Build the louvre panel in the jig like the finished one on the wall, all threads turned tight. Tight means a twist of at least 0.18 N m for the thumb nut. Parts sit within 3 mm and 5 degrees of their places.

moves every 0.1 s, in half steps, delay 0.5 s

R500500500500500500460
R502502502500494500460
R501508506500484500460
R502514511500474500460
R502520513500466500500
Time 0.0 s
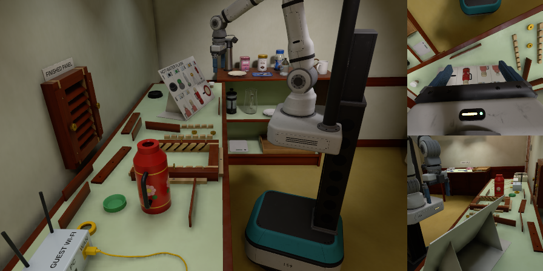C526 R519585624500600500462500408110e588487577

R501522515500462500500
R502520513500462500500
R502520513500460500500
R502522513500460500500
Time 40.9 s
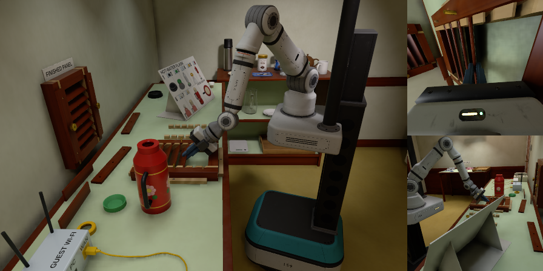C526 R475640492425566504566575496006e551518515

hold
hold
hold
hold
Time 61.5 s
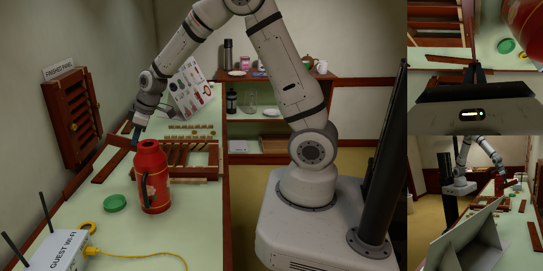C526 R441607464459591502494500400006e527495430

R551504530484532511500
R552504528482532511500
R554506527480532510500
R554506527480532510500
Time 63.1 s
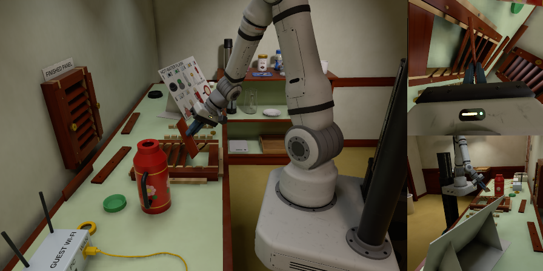C526 R485613486434575504431441458006e549491442

R510550510475524511500
R499548506484516507500
R493538503491508502500
R494522499496504501500
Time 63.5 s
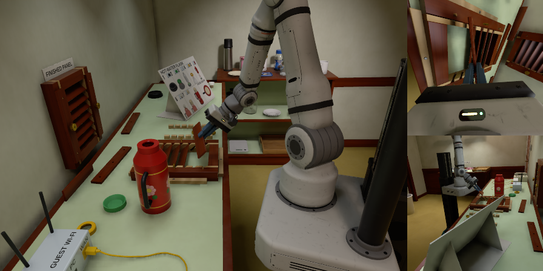C526 R495619490429570504430430485006e552494451

hold
hold
hold
hold
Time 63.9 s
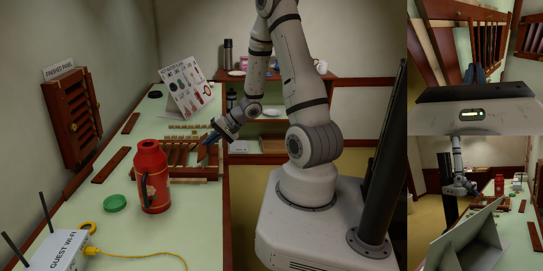C526 R496629491425566504434425503006e549501463

hold
hold
hold
hold
R491508502
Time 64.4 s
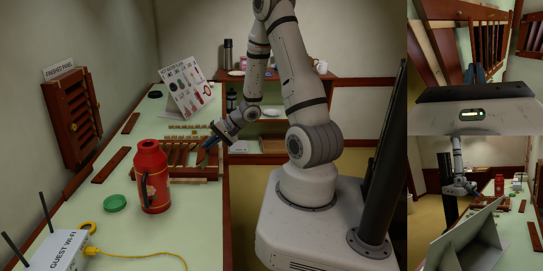C526 R496630491425566504434425504006e548502464

R483518503
R479522504
R479522502502498500500
R476524499
R469528500
R469526502
R475522501
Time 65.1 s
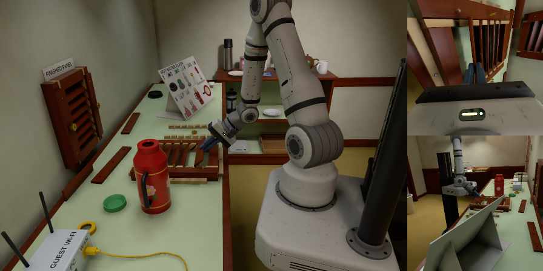C526 R492633492425566504434425504006e546505467

R485512501
hold
hold
hold
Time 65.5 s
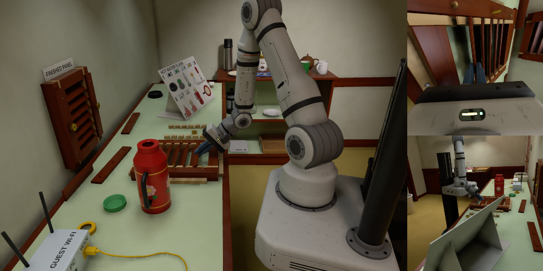C526 R486639492425566504434425503006e540510471

hold
R500500500500500500510
R500500500500500500508
hold
hold
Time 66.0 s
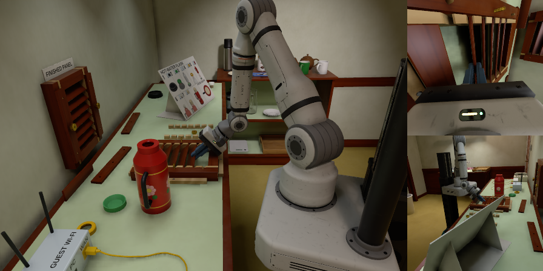C526 R485640492425566504434425503006e538511472

hold
hold
hold
hold
R518476500
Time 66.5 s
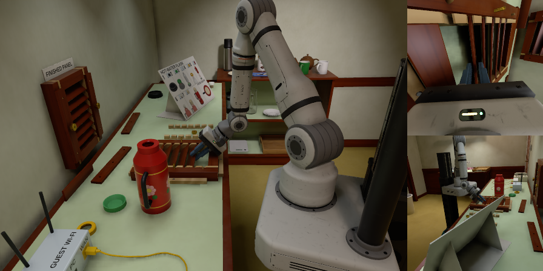C526 R485640492425566504434425503014e538511472

R531450498500502498518
R517424497499502494500
R487416495498502487500
R442432493499502485500
R411456489499502485500
R394474488498500487500
R392480487498502487500
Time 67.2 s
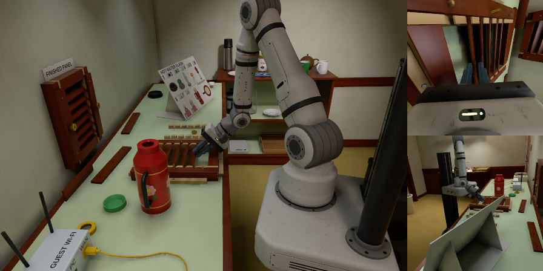C526 R489631492426567505433426504025e543503464

R393480485498502487500
R392482481498502487500
R392486477498502487500
R394488471498502487500
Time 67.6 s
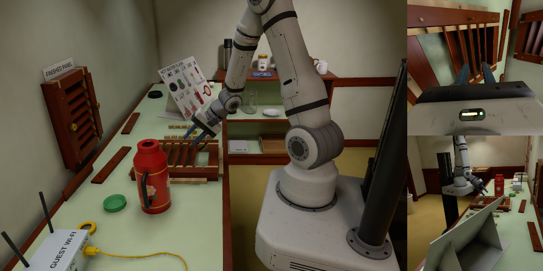C526 R475620490433574505426433505032e539496449

R395490465498502487500
R398494460498504487500
R401498456498504487500
R401500452498502487500
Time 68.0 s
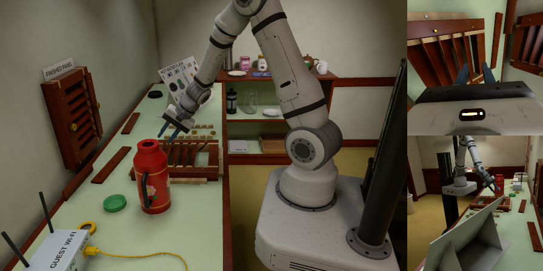C526 R452617486441581504420441507032e529498444

R402504446498502487500
R405506443498502487500
R408508441498502487500
R410508442498502487500
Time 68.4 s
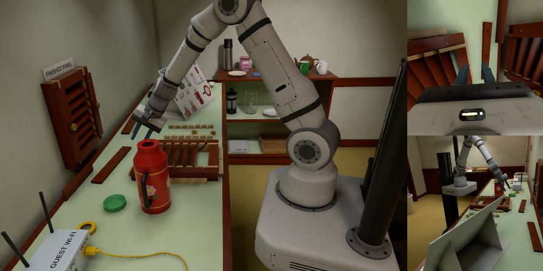C526 R430615478450586504414450509032e516504440

R409512444498502489500
R416518449498502489500
R438524463500502492500
R461526480499502494500
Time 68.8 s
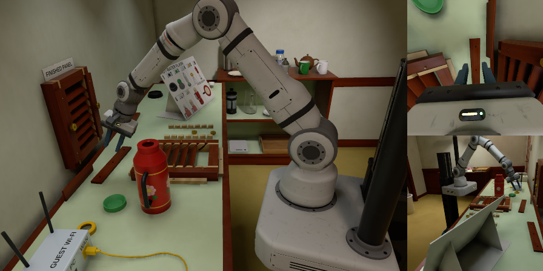C526 R406616466460592504409460510032e502513435

R483514493
hold
hold
R502500500
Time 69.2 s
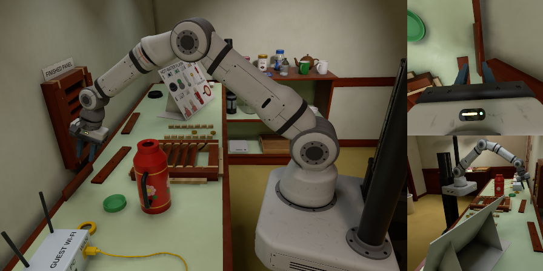C526 R389620455468595504406468512032e489526431

hold
hold
hold
hold
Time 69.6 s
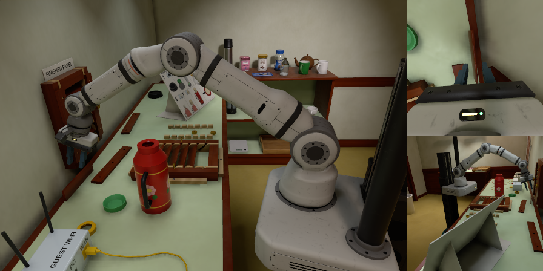C526 R387622454470595504406469513032e487529431

hold
R494522499500500500491
R486548499
R482562500502500500500
R481558502
R485548501
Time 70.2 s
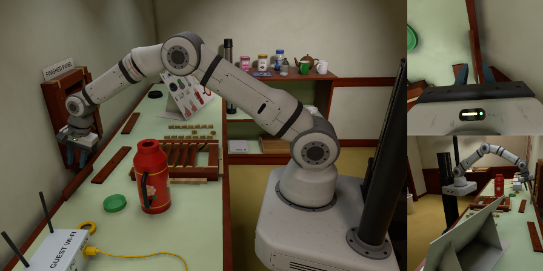C526 R387622454469595504406469513032e487529431

R487538502
R494520501
hold
hold
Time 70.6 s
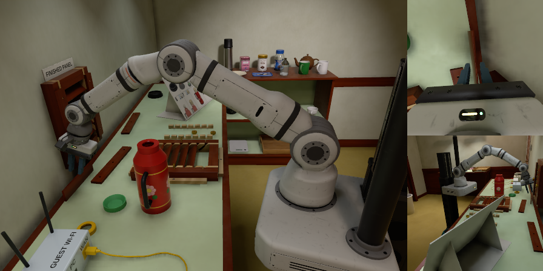C526 R384633454469595505406469513023e482537431

R502498500500500500477
R500500500
hold
hold
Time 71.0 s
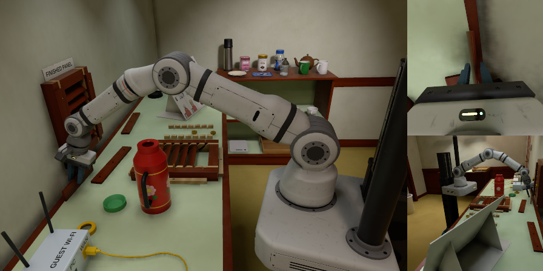C526 R382639455469595505406469513023e480542432

hold
hold
hold
hold
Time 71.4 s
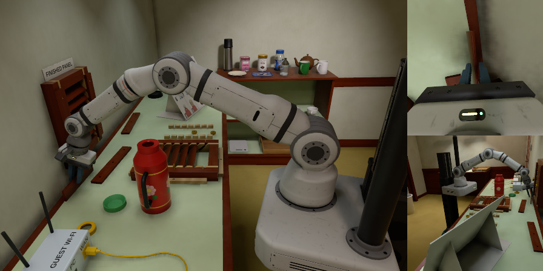C526 R382639455469595505406469513006e480542432

R508472500
R518446500498504500500
R527436499494516501500
R530444502492528500500
R537454509490534500500
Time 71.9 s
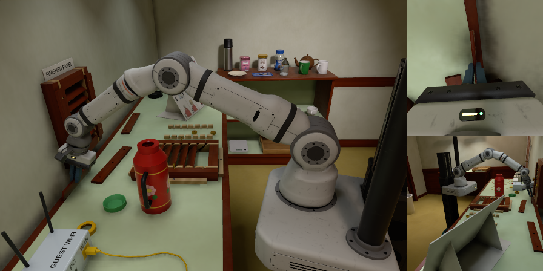C526 R382639455469595505406469513006e480542432

R546462515487536502500
R553472521487536502500
R555480523487536502500
R555486523490536500500
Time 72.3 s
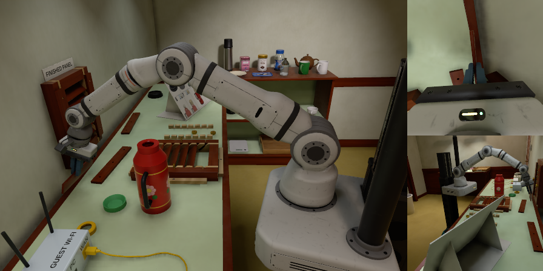C526 R386629455469595504407469521006e486532431

R557488523490536500500
R557486523489536502500
R559486524487536502500
R558486526488536500500
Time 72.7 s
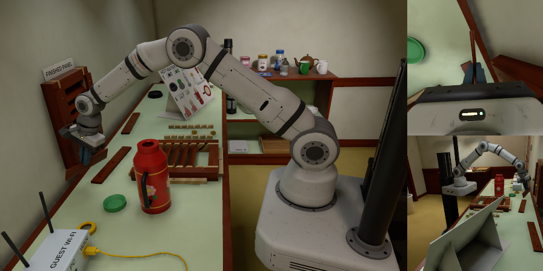C526 R396621458469595504417471547006e493521433

R556488525488536500500
R557488523489536502500
R557488523489536502500
R557488523487536502500
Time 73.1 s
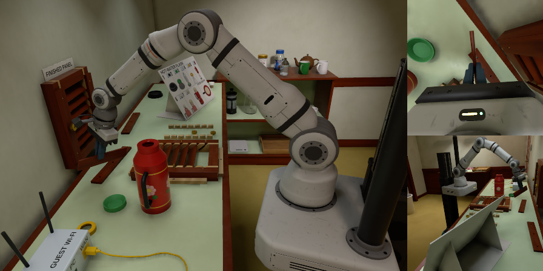C526 R410618464469595505436476573006e501514434

R555488523487534504500
R557488523488534508500
R555490521490534510500
R555492521488534510500
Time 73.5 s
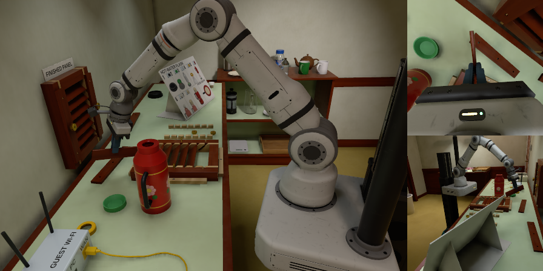C526 R420616468469595505455481587006e509507436

R555494521488534510500
R555492521488532510500
R555494521486532511500
R555496521484534511500
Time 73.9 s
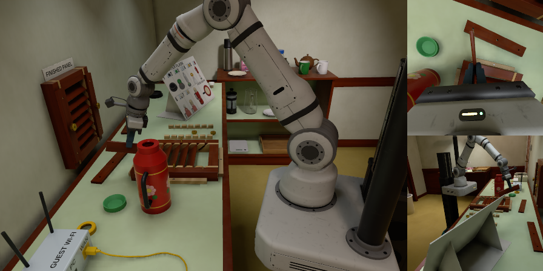C526 R434614473465594504483489598006e518502437

R555498521484534511500
R556498517484532509500
R558498517484530509500
R558500517484530511500
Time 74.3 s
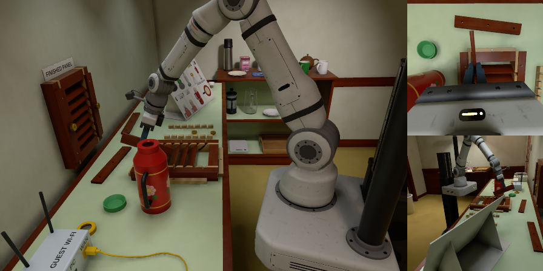C526 R444613477459591505505497600006e527497438

R558502517484532511500
R556502515482532511500
R556504515480530510500
R556506515480530510500
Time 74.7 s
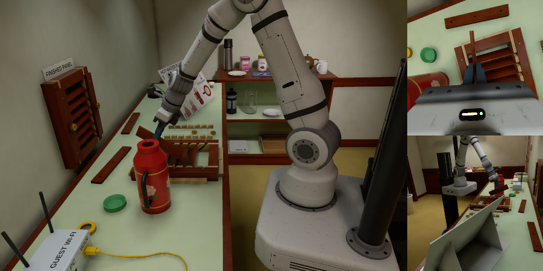C526 R457612482452588504531513594006e535494438

R556506515480530510500
R557506513480530510500
R557508513480530510500
R557510513480528510500
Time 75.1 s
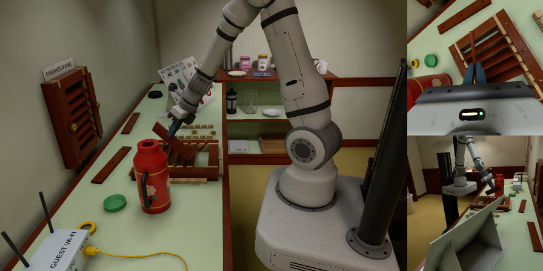C526 R470613485446584504550528582006e541492440

R557510513477528512500
R555508513475528511500
R555508513476528510500
R557508513478526510500
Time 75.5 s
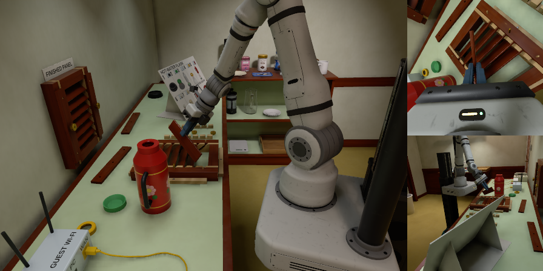C526 R482614488440580505563544563006e547491442

R557510513477526512500
R552518514475526511500
R544528513473526511500
R529538510474524509500
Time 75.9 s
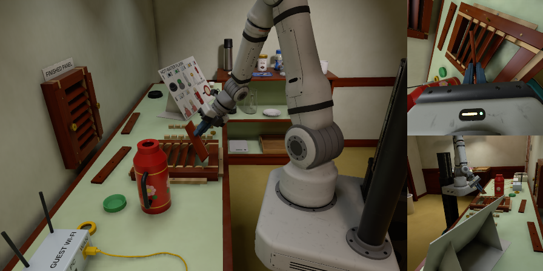C526 R493616491434575504570559540006e552492446

R515546507478522510500
R499546504484516507500
R493538503491508502500
R494522501
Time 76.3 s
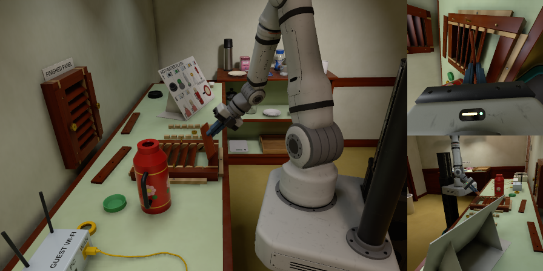C526 R505620494428570504569571515006e557495454

hold
R500500498500500500500
hold
hold
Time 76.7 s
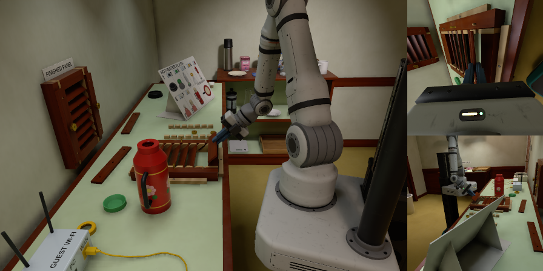C526 R506629495425566504566575497006e556502466

hold
hold
hold
hold
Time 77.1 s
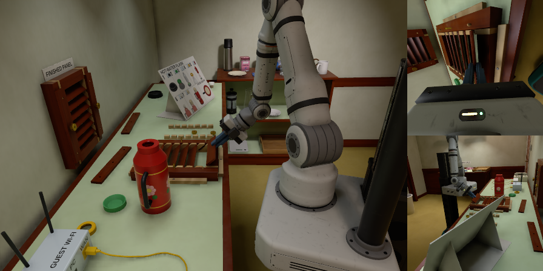C526 R505630495426567504567575497006e555502467

hold
R492508500
R483516503500500502500
R479520502
R484516501
R490508500
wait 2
R500500500
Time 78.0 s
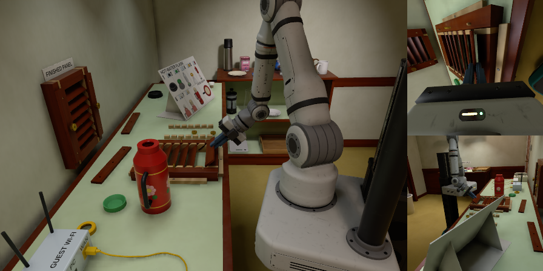C526 R503633496425566504566575497006e553505470

R500500500500502500510
R498498500500502500508
R498496502500500500500
hold
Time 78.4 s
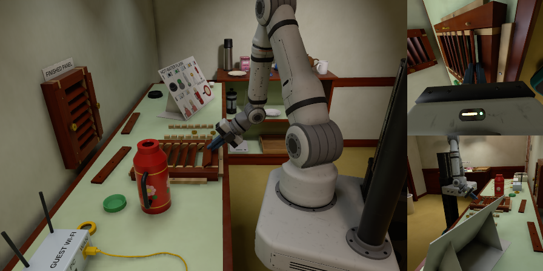C526 R501634496425566504566575497006e551506470

R500500500
hold
hold
hold
hold
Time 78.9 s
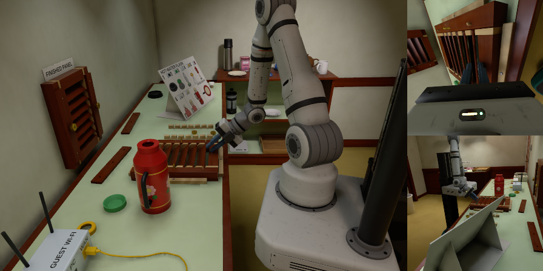C526 R501633496425566504566575497013e551506470

hold
R500500502
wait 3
R508476500502498498500
R514452501505496497500
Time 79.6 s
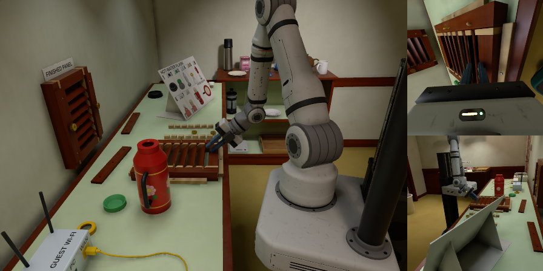C526 R501633496425566504566575497014e551505470

R518444500513486494500
R516450499522478490540
R504456499527474489540
R489460496527474489540
R470472498525472489540
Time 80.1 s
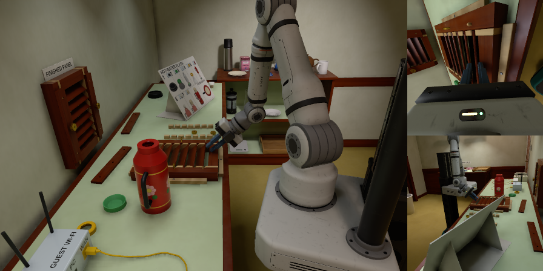C526 R502630496425567504567575498014e553502465

R457486500525472489540
R451496499523472488533
R450498496523472488500
R450500496523470488500
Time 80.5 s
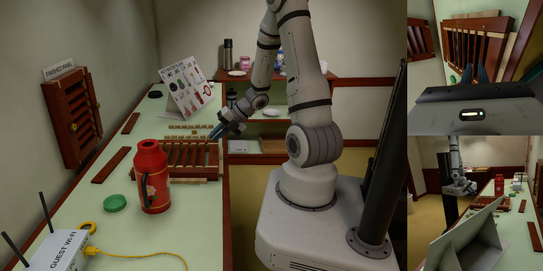C526 R503619495430572504570567524024e556494453

R452502497523470488500
R451502499522470490500
R452500497520470490500
R452500497520470490500
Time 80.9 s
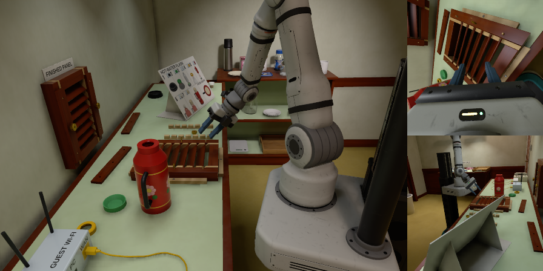C526 R495617495436576503569556546056e551493449

R450500496520470490500
R449500498520468490500
R451500499519468487500
R452500497518468489500
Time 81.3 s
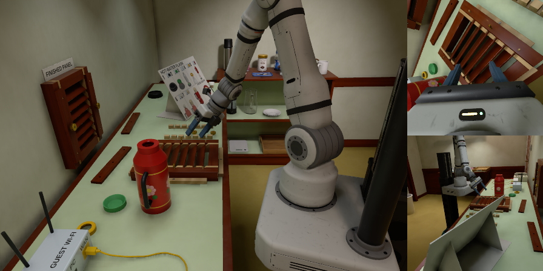C526 R483617494443582503558539571066e545494447

R450500496516468489500
R452500497516468489500
R452500497516466489500
R450500496516466489500
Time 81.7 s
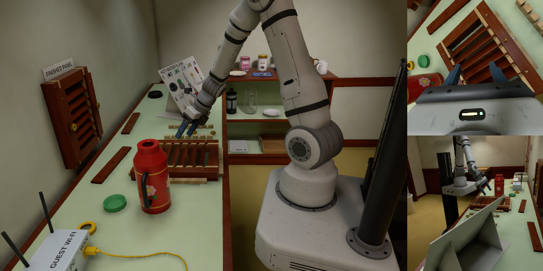C526 R473618494448585503544524586066e539496447

R449500498514466491500
R452500497512466490500
R452500497512466490500
R452500495514466489500
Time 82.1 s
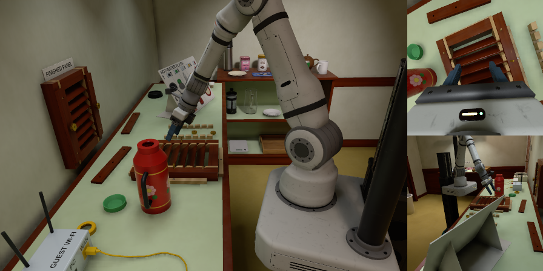C526 R462618493456590502521508598066e532498447

R450500496512466488500
R450500496510464490500
R452502497510464490500
R452500497510464490500
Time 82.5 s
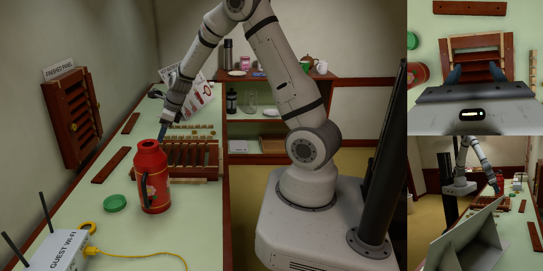C526 R453618493463593501499498600066e525502447

R452500497510464490500
R452500497508464489500
R452500497508464489500
R450500496508464491500
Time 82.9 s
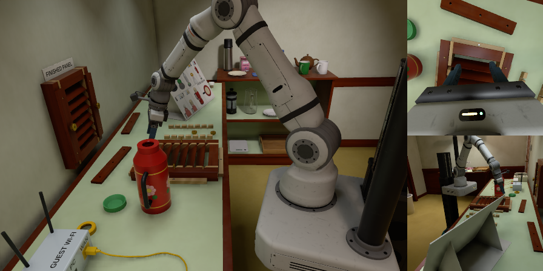C526 R441618492471596501469490594066e517506447

R450500496506464491500
R452500497506462489500
R452500497504462489500
R452500495504464491500
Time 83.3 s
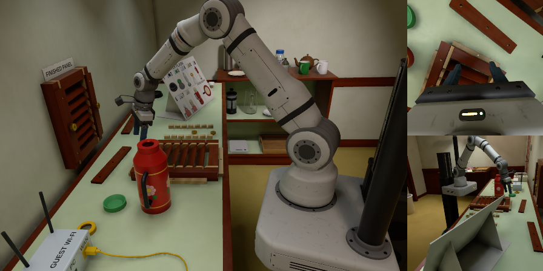C526 R431618491478598501447488584066e509513448

R452502497504464491500
R452502497504464491500
R452506497502462490500
R454510497502464490500
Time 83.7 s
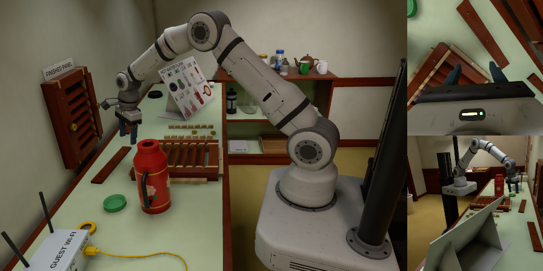C526 R421618491486599501425489565066e500522449

R458516498502466492500
R474518497499474494500
R490518500499482496500
R498510500500490498500
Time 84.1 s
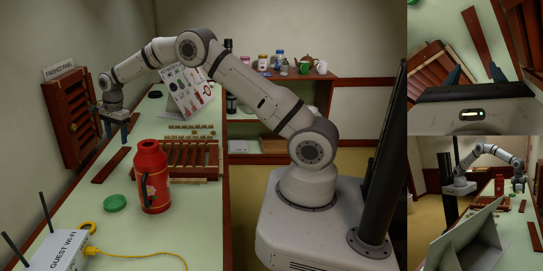C526 R409619490495600500408495539066e491534449

hold
hold
hold
hold
